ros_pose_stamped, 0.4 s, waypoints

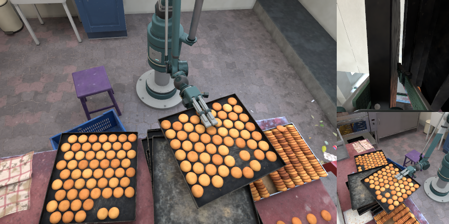R 660 686 206, 54 83 15, 8 12 -99, 28. Camera 1141 712 991, -46 -23 -86, -56 83 7
pose: {position: {x: 0.6603, y: 0.6860, z: 0.2060}, orientation: {x: -0.626, y: 0.190, z: -0.216, w: 0.725}}
gripper: {position: 0.0281}

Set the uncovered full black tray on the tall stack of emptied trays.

pose: {position: {x: 0.6635, y: 0.6841, z: 0.1952}, orientation: {x: -0.609, y: 0.182, z: -0.223, w: 0.739}}
gripper: {position: 0.0221}
